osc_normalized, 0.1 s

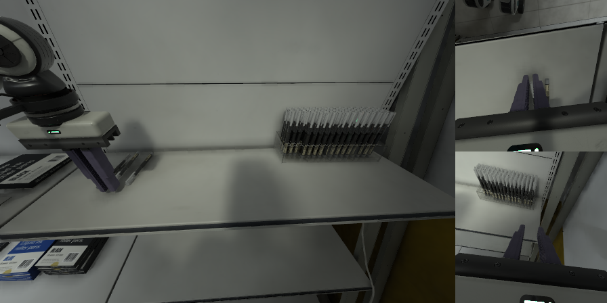R 405 -405 1313, 70 23 -67, 31 -95 0, 30. L 348 344 1124, 11 3 -99, -29 96 0, 10. Base. Head 13 31. Camera 158 21 1367, 83 20 -51, 23 -97 0

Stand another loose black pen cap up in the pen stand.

[0.000, 0.000, 0.000, 0.000, 0.000, 0.000, 0.54, 0.036, -0.040, 0.044, -0.094, -0.135, 0.156, 1.00, 0.000, 0.000, 0.000, 0.000, 0.000]
